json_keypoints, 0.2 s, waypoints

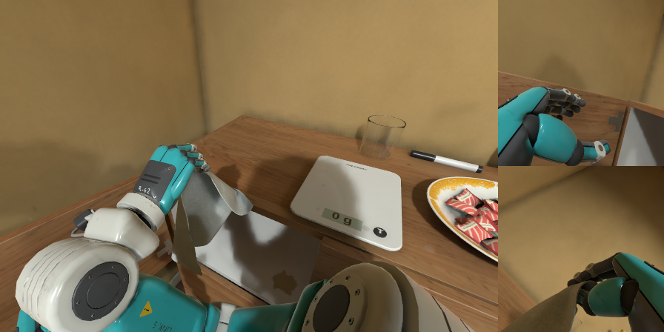R 309 -249 921, 16 -87 -47, 7 -47 88, 0, tips 9 31 80, 13 35 82, 2 35 82, -8 30 80, -18 32 72. L 400 -103 776, 13 -98 -15, -91 -6 -41, 42, tips 10 -7 82, 14 -59 83, 3 -59 83, -8 -61 80, -19 -62 71. Head -60 33. Camera 119 -77 1079, 42 -73 -55, -87 -50 0
{"right": {"points": [290.3, -145.2, 977.4, 308.2, -244.7, 912.0, 309.7, -254.0, 929.7], "thumb": [9.0, 30.7, 80.2], "index": [13.4, 35.0, 82.3], "middle": [2.3, 35.4, 82.1], "ring": [-8.2, 30.2, 80.5], "little": [-17.8, 31.9, 72.2]}, "left": {"points": [383.7, 14.4, 794.0, 371.2, -105.1, 763.5, 428.0, -101.3, 789.0], "thumb": [10.1, -6.7, 82.4], "index": [13.7, -58.8, 83.0], "middle": [2.8, -59.2, 82.6], "ring": [-8.1, -61.4, 80.1], "little": [-18.6, -62.1, 70.9]}, "head": [-1.046, 0.576]}

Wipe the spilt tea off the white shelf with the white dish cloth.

{"right": {"points": [290.8, -145.0, 977.5, 308.2, -244.6, 912.1, 309.7, -253.9, 929.7], "thumb": [11.6, 42.0, 74.7], "index": [13.1, 26.5, 78.4], "middle": [3.2, 31.9, 80.7], "ring": [-8.2, 31.5, 80.5], "little": [-18.2, 32.4, 72.2]}, "left": {"points": [379.7, 13.0, 777.4, 355.4, -108.6, 764.2, 422.3, -104.2, 775.4], "thumb": [10.1, -1.7, 82.4], "index": [13.7, -59.8, 83.0], "middle": [2.7, -58.9, 82.6], "ring": [-8.1, -60.9, 80.1], "little": [-18.6, -63.3, 70.4]}}
